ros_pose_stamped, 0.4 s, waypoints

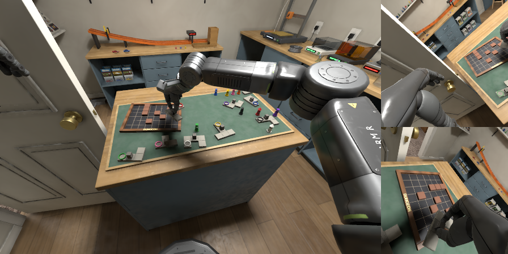R 602 -7 966, -1 0 -100, 83 55 -1, 3, tips 15 34 124, 16 58 126, 6 45 63, -10 43 56, -22 42 51. L 427 325 1190, 0 0 -100, -100 0 0, 96, tips 15 12 123, 21 -106 124, 4 -106 125, -13 -107 122, -28 -104 102. Base. Camera 123 -10 1329, 70 -11 -70, -13 -99 1
right_pose: {position: {x: 0.6017, y: -0.0066, z: 0.9655}, orientation: {x: -0.473, y: -0.881, z: 0.002, w: 0.002}}
right_gripper: {position: 0.0033}
right_thumb: {thumb_x: 0.0152, thumb_y: 0.0335, thumb_z: 0.1243}
right_index: {index_x: 0.0157, index_y: 0.0583, index_z: 0.1257}
right_middle: {middle_x: 0.0064, middle_y: 0.0453, middle_z: 0.0625}
right_ring: {ring_x: -0.0105, ring_y: 0.0429, ring_z: 0.0557}
right_little: {little_x: -0.0220, little_y: 0.0418, little_z: 0.0509}
left_pose: {position: {x: 0.4271, y: 0.3245, z: 1.1899}, orientation: {x: -0.707, y: 0.707, z: -0.001, w: 0.000}}
left_gripper: {position: 0.0960}
left_thumb: {thumb_x: 0.0151, thumb_y: 0.0120, thumb_z: 0.1231}
left_index: {index_x: 0.0211, index_y: -0.1056, index_z: 0.1242}
left_middle: {middle_x: 0.0040, middle_y: -0.1062, middle_z: 0.1253}
left_ring: {ring_x: -0.0126, ring_y: -0.1069, ring_z: 0.1215}
left_little: {little_x: -0.0282, little_y: -0.1044, little_z: 0.1022}
base: {forward: 0.0000, left: 0.0000, turn_left: 0.000}

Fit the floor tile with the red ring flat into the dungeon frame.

right_pose: {position: {x: 0.6051, y: 0.0651, z: 0.9596}, orientation: {x: -0.311, y: -0.951, z: 0.000, w: -0.001}}
right_gripper: {position: 0.0000}
right_thumb: {thumb_x: 0.0160, thumb_y: 0.0456, thumb_z: 0.1207}
right_index: {index_x: 0.0177, index_y: 0.0454, index_z: 0.1214}
right_middle: {middle_x: 0.0064, middle_y: 0.0454, middle_z: 0.0625}
right_ring: {ring_x: -0.0103, ring_y: 0.0424, ring_z: 0.0558}
right_little: {little_x: -0.0215, little_y: 0.0414, little_z: 0.0517}
left_pose: {position: {x: 0.4268, y: 0.3245, z: 1.1899}, orientation: {x: -0.707, y: 0.707, z: -0.001, w: 0.000}}
